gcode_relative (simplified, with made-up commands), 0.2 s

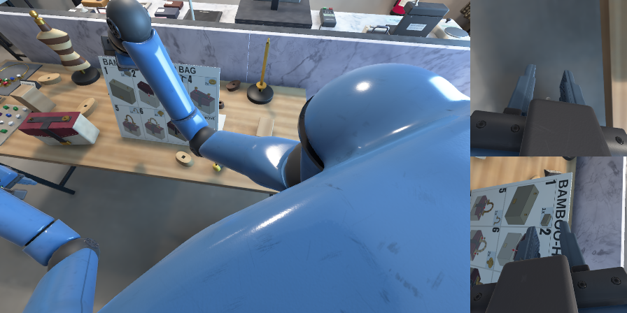R 682 -91 1148, 74 17 -65, 66 -36 66, 30. L 654 380 922, 35 10 -93, 39 -92 5, 36. Base. Head -39 61. Camera 82 -41 1459, 38 -30 -87, -63 -78 0

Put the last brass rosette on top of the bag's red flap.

T1 G91 G1 X-18.8 Y-44.4 Z20.7 A-0.1 B-6.0 C-3.5 S29.6
